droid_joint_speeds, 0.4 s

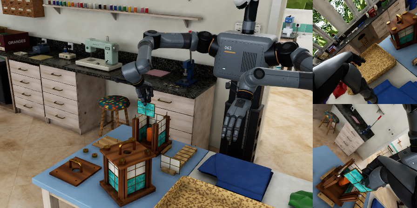R joints 68 72 -73 90 118 -113 -155, 477 -343 274, -8 17 -98, -99 -11 6, 0, tips 17 41 123, 24 55 124, 6 54 124, -13 42 57. L joints 55 65 -52 114 -130 74 -119, 540 122 282, 0 0 -100, -100 0 0, 96, tips 17 13 122, 29 -106 123, 6 -107 125, -18 -107 121. Torso joints 785. Base. Camera 1637 427 824, -79 -48 -37, -53 85 3

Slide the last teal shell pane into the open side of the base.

[-0.07, -0.06, -0.01, -0.07, -0.07, 0.08, -0.07, 1.00, 0.000, 0.000, 0.000, 0.000, 0.000, 0.000, 0.000, 0.000, 0.000, 0.000, 0.000, 0.000, 0.00, 0.00, 0.00, 0.00, 0.00, 0.00, 0.00, 0.00, 0.000, 0.000, 0.000, 0.000, 0.000, 0.000, 0.000, 0.000, 0.000, 0.000, 0.000, 0.000, 0.000, 0.000, 0.000, 0.000]
